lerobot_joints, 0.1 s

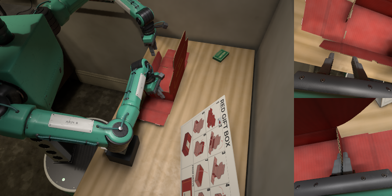R joints 68 3 -90 86 37 -94 101, 607 81 33, 49 -17 -86, -31 -95 1, 2. L joints 96 63 -107 111 83 -69 37, 564 335 122, 17 -6 -98, -20 -98 3, 45. Torso joints 608. Base. Camera 618 -582 905, -9 59 -80, 100 3 -8
{"right_j1.pos": 67.7, "right_j2.pos": 3.0, "right_j3.pos": -89.6, "right_j4.pos": 85.7, "right_j5.pos": 37.4, "right_j6.pos": -94.0, "right_j7.pos": 101.0, "right_grip.pos": 2, "left_j1.pos": 96.5, "left_j2.pos": 63.5, "left_j3.pos": -107.2, "left_j4.pos": 111.0, "left_j5.pos": 83.5, "left_j6.pos": -69.1, "left_j7.pos": 37.1, "left_grip.pos": 41, "t1.pos": 607.9, "forward.pos": 0.0, "left.pos": 0.0, "turn_left.pos": 0.0}

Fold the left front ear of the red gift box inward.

{"right_j1.pos": 67.4, "right_j2.pos": 2.8, "right_j3.pos": -89.9, "right_j4.pos": 84.8, "right_j5.pos": 37.7, "right_j6.pos": -93.5, "right_j7.pos": 100.4, "right_grip.pos": 0, "left_j1.pos": 94.3, "left_j2.pos": 65.6, "left_j3.pos": -105.3, "left_j4.pos": 110.1, "left_j5.pos": 82.8, "left_j6.pos": -67.7, "left_j7.pos": 59.1, "left_grip.pos": 41, "t1.pos": 610.9, "forward.pos": 0.0, "left.pos": 0.0, "turn_left.pos": 0.0}
